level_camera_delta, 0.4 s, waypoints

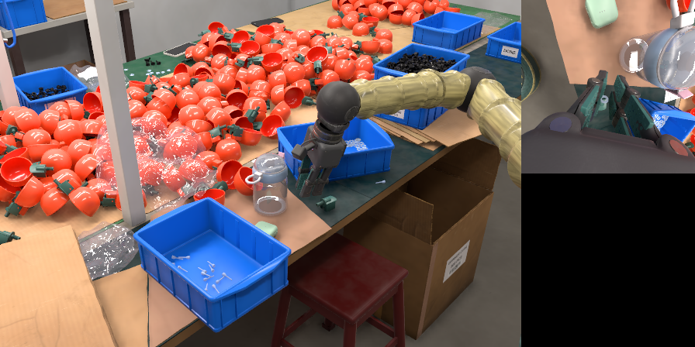R 99 692 1078, -20 96 18, -33 -24 91, 15. Camera 783, -1 52 85, 100 2 0

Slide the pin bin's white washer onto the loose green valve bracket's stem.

R509515515500500500498
